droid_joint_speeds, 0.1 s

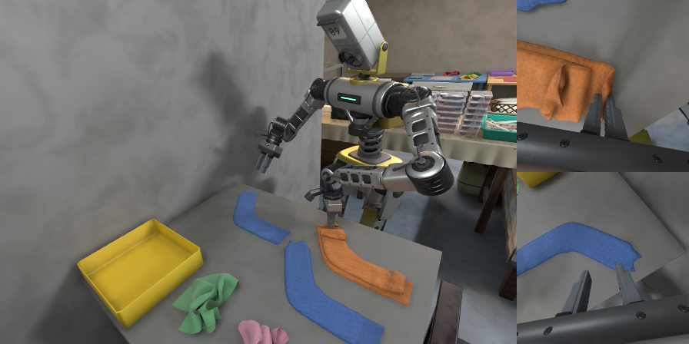R joints 18 36 -32 131 21 -93 42, 423 -176 145, 57 5 -82, 9 -100 0, 36. L joints 64 44 -103 118 55 -76 51, 317 161 14, 4 6 -100, -52 -85 -7, 7. Torso joints 447. Base. Camera 850 722 637, -37 -81 -45, -89 46 -8

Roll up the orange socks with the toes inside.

[0.00, 0.00, 0.00, 0.00, 0.00, 0.00, 0.00, 0.67, 0.01, 0.00, 0.00, 0.01, 0.00, -0.01, 0.01, 0.96, 0.000, 0.000, 0.000, 0.00]
